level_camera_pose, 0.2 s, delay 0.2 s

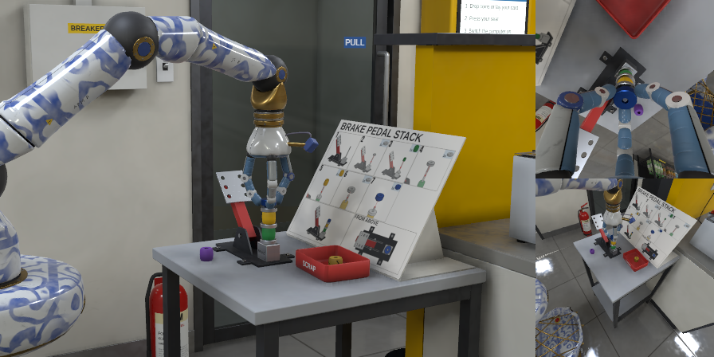R 3 300 1544, 0 100 2, -79 1 -62, 28, tips 0 -22 147, 20 12 147, -19 11 148. Camera 1271, 0 16 99, 100 0 0
R501575636500600502421501438028t500500500i500500500m500500500

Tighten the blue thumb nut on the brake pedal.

R501575636500600502420501441010t500532480i462478469m539477467
